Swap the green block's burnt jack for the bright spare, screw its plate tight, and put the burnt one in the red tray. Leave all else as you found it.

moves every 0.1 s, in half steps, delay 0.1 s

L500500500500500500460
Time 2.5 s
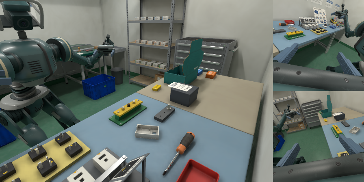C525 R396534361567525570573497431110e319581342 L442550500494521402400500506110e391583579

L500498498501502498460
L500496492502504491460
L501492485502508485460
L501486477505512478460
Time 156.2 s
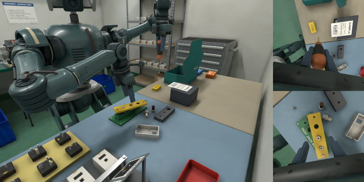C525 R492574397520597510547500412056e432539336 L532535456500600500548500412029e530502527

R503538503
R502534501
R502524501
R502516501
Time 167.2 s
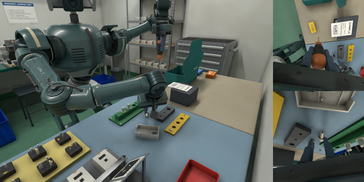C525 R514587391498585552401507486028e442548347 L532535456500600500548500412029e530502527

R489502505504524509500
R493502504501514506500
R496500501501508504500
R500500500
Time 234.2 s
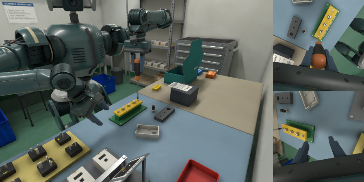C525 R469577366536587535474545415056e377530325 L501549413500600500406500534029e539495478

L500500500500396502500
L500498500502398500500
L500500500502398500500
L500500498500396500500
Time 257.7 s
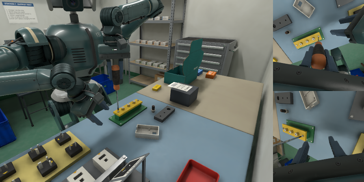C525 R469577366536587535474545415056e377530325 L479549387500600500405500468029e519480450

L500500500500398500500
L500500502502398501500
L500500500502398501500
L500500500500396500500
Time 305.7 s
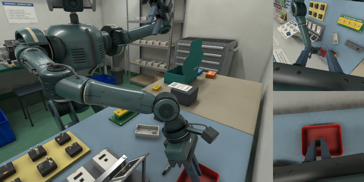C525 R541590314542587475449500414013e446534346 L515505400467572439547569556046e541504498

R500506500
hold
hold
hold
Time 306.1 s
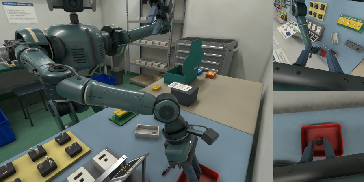C525 R541591314541588475449500414027e446534346 L515505400467572439547569556046e541504498

hold
R498490500
R498478500
R494460501
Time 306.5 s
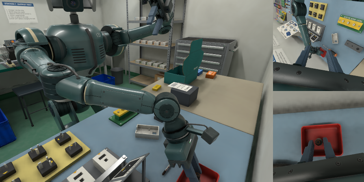C525 R541589314541588475449500414027e446534346 L515505400467572439547569556046e541504498

R493446506500500500534
R489434507
R484430510
R473426515
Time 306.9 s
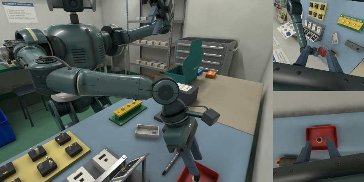C525 R539579315541588475449500414041e443528342 L515505400467572439547569556046e541504498

R462424522
R457424525
R455430527
R464446521
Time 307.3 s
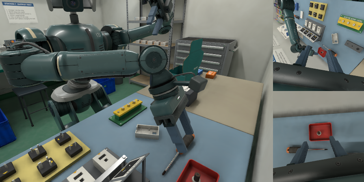C525 R530560320542587475449499414061e434520335 L515505400467572439547569556046e541504498

R479466514
R491486506
R497496503
hold
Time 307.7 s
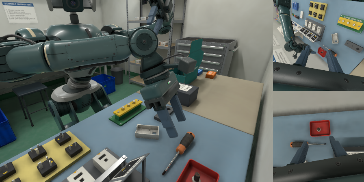C525 R526554323541587475449499414061e429516333 L515505400467572439547569556046e541504498

R500500500
hold
hold
hold
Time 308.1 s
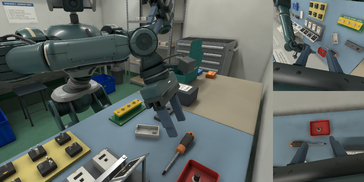C525 R526554323541588475449500414061e429516333 L515505400467572439547569556046e541504498

hold
hold
hold
hold
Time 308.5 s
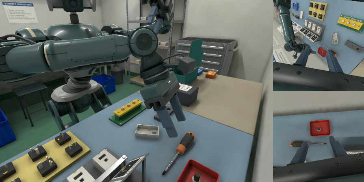C525 R526554323541588475449500414061e429516333 L515505400467572439547569556046e541504498

done
